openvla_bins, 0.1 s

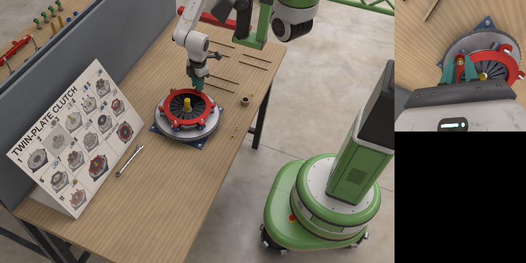R 2 -193 1601, 0 62 79, 55 66 -52, 23. Base. Camera 1250, 0 -62 -79

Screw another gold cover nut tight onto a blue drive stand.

128 128 128 128 153 160 0 128 128 128
